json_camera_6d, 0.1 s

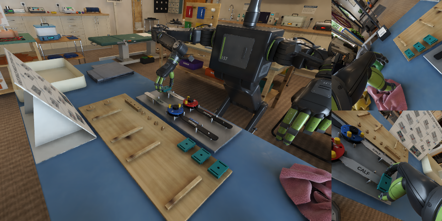R -3 -123 908, -5 84 54, -76 32 -57, 63, tips 15 7 125, 24 85 126, 6 85 125, -10 42 56, -22 41 51. L 316 52 420, -4 84 55, 75 -34 56, 71, tips 15 -4 125, 24 -89 125, 6 -90 126, -10 -40 66, -21 -39 60. Base. Camera 440, 4 -84 -55
{"right": {"position": [-0.003, -0.123, 0.908], "rotation": [0.654, 0.436, -0.619, -0.755, 0.325, -0.569], "gripper": 0.063, "thumb": [0.015, 0.007, 0.125], "index": [0.024, 0.085, 0.126], "middle": [0.006, 0.085, 0.125], "ring": [-0.010, 0.042, 0.056], "little": [-0.022, 0.041, 0.051]}, "left": {"position": [0.316, 0.052, 0.420], "rotation": [-0.656, -0.433, 0.618, 0.754, -0.337, 0.564], "gripper": 0.071, "thumb": [0.015, -0.004, 0.125], "index": [0.024, -0.089, 0.125], "middle": [0.006, -0.090, 0.126], "ring": [-0.010, -0.040, 0.066], "little": [-0.021, -0.039, 0.060]}, "base": [0.000, 0.000, 0.000]}

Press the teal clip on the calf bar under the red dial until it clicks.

{"right": {"position": [-0.003, -0.125, 0.906], "rotation": [0.654, 0.436, -0.619, -0.755, 0.324, -0.569], "gripper": 0.064, "thumb": [0.016, 0.007, 0.125], "index": [0.024, 0.085, 0.126], "middle": [0.006, 0.085, 0.125], "ring": [-0.010, 0.041, 0.062], "little": [-0.021, 0.039, 0.056]}, "left": {"position": [0.316, 0.051, 0.420], "rotation": [-0.656, -0.434, 0.618, 0.754, -0.336, 0.564], "gripper": 0.071, "thumb": [0.015, -0.004, 0.125], "index": [0.024, -0.090, 0.125], "middle": [0.006, -0.089, 0.125], "ring": [-0.010, -0.040, 0.066], "little": [-0.021, -0.039, 0.059]}, "base": [0.000, 0.000, 0.000]}
